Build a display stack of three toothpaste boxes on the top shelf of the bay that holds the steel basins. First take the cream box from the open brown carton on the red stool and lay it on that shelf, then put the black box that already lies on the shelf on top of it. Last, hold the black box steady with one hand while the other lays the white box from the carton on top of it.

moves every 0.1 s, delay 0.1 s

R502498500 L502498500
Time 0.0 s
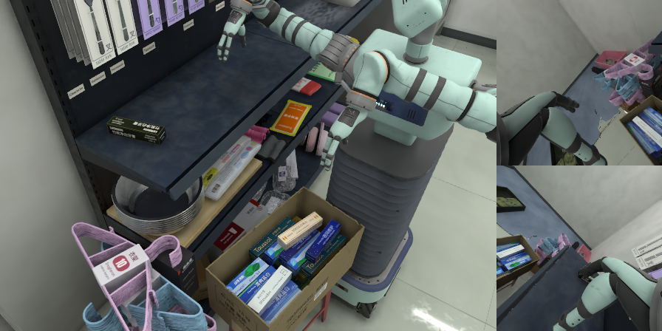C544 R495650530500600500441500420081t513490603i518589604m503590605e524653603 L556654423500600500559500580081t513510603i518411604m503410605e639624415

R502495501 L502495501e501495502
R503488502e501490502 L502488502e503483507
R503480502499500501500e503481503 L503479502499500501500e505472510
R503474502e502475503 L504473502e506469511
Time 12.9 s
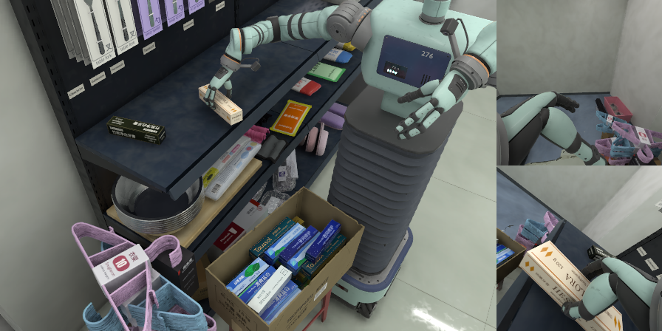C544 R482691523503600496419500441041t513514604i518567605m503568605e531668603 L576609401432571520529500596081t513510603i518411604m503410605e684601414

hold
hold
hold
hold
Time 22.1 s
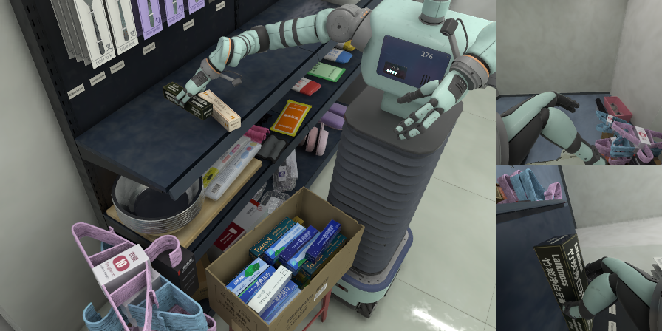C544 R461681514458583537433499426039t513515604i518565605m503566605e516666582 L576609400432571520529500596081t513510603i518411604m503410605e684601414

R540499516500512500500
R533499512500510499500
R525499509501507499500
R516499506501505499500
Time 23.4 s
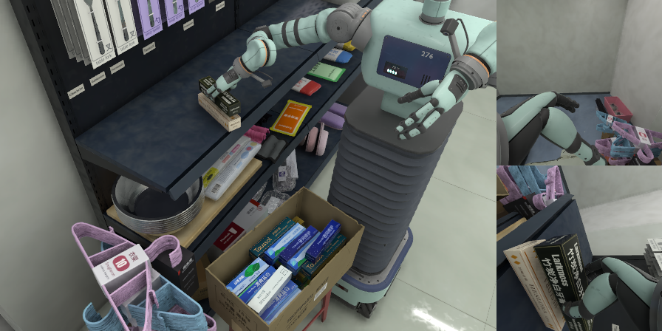C544 R482684522467583545419500441039t513515604i518565605m503566605e520669587 L576609400432571520529500596081t513510603i518411604m503410605e684601414

R502508501
hold
hold
R501499500t501509499i499494500m500497500
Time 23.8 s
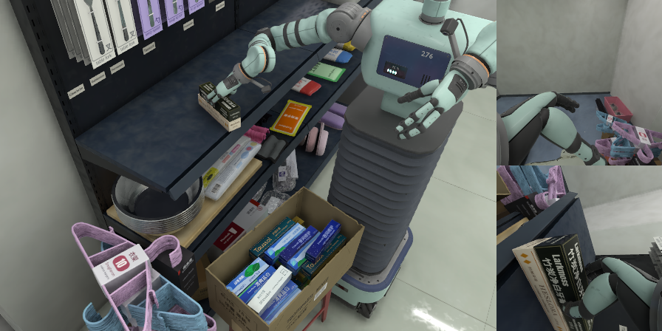C544 R482689523467584544419499441038t512515604i518565605m503566605e522671589 L576609400432571520529500596081t513510603i518411604m503410605e684601414

Rt500503500i500498500m500499500
Rt500499500i500501500m500501500
Rt500499500i500501500m500501500
Rt500498500i500502500m500502500
Rt500498500i500503500m500503500
Rt500494500i500506500m500506500
Rt500489500i500510500m500511500
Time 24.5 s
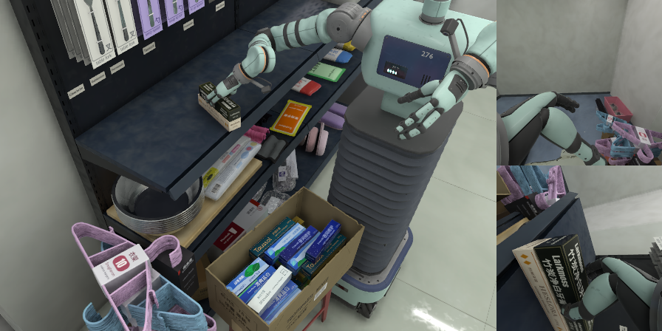C544 R482689523467584544419499441045t512511605i518569606m503569605e522671588 L576609400432571520529500596081t513510603i518411604m503410605e684601414

Rt500489500i500509500m500509500
hold
hold
Rt501499500
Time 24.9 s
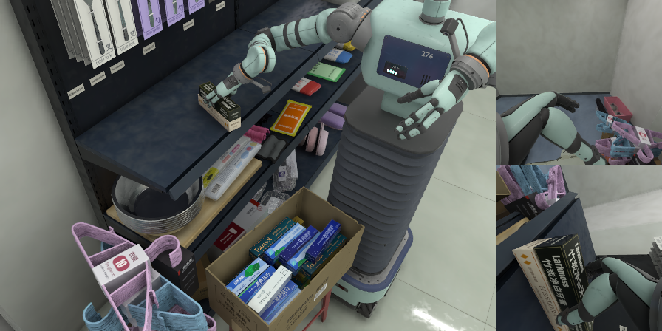C544 R482689523467584544419499441066t512500605i518578606m503579605e522671588 L576609400432571520529500596081t513510603i518411604m503410605e684601414

R502496500
R506486494
R511475486
R515468476e478480472
R518466469500499500500e471458471
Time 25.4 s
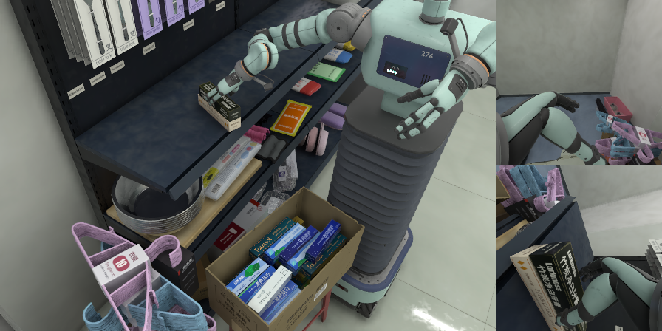C544 R485682518467584544419499441066t513500605i518578606m503579605e516667581 L576609401432571520529500596081t513510603i518411604m503410605e684601414

R516476467500493499500e477460476
R513490468500487497500e488482480
R511501466499483495500e496507478
R509508463499482495500e501524474
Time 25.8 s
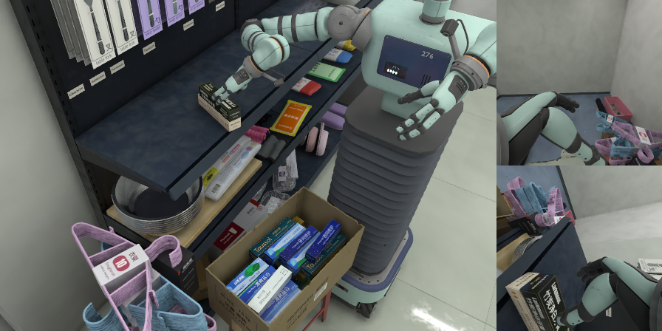C544 R491674506464584541425501433066t513500605i518578606m503579605e510657573 L576609400432571520529500596081t513510603i518411604m503410605e684601414

R508511461499482495500e504528472
R509513460499482496500
R509513460499481496500
R509513460499481496500
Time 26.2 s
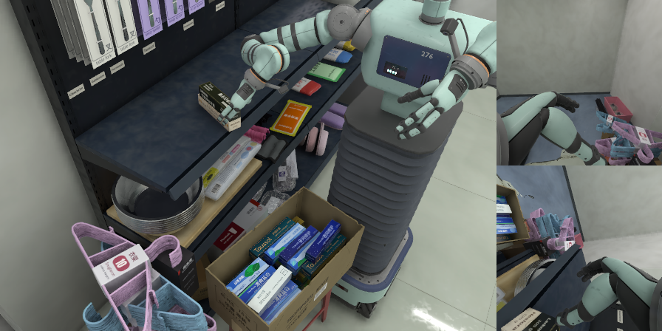C544 R494679489461587531445506416066t513500605i518578606m503579605e511666562 L576609400432571520529500596081t513510603i518411604m503410605e684601414

R508513461499481496500
R508513462499481496500
R508514462499482496500
R508514463499482496500
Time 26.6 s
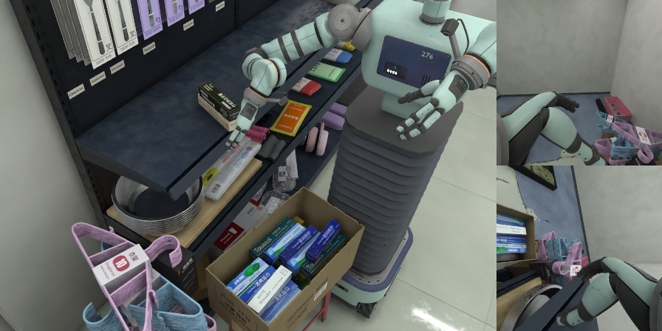C544 R497685471459589520471508405066t513500605i518578606m503579605e513672552 L576609400432571520529500596081t513510603i518411604m503410605e684601414

R509515465499481496500
R509517466499481496500
R509518468499482496500
R510519471499482496500
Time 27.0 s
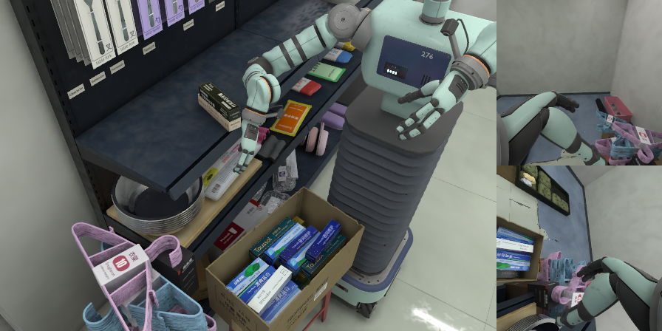C544 R500693455461592509498510400066t513500605i518578606m503579605e515675542 L576609400432571520529500596081t513510603i518411604m503410605e684601414

R511520473499482496500
R511522474499482496500
R512523476499482496500
R513526477499482496500
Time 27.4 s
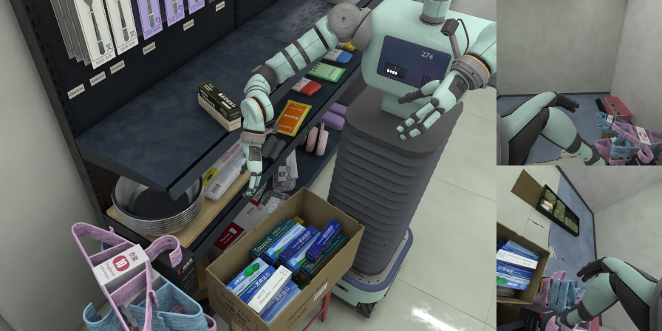C544 R505702442466594500525509404066t513500605i518578606m503579605e519677534 L576609400432571520529500596081t513510603i518411604m503410605e684601414

R516532477499482496500
R519537477499483496500
R521541479499484497500
R522542483499485497500
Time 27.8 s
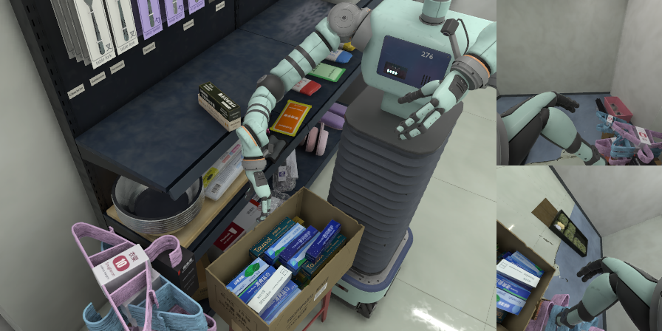C544 R512716431474596491551506414066t513500605i518578606m503579605e525680524 L576609400432571520529500596081t513510603i518411604m503410605e684601414

R522543487499485497500
R521543491500486497500
R519538495500487498500
R516532498499489498500
